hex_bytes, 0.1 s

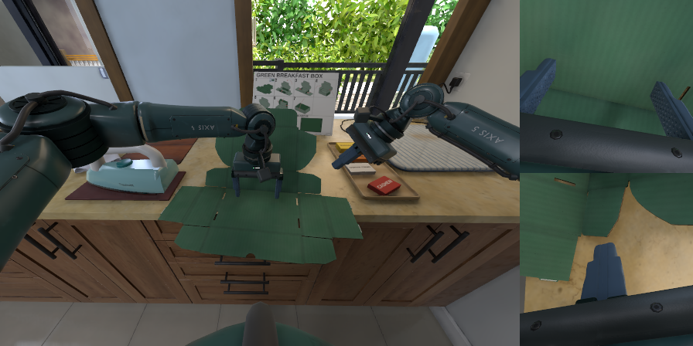R 217 264 404, -50 84 20, -25 -37 90, 0. L -7 333 364, -1 100 5, -100 -1 6, 100. Base. Head 0 36. Camera 1267, 0 59 81, 100 0 0

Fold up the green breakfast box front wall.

8C47657F680472B6C2FFF7F183A82680B930802172800800800800800
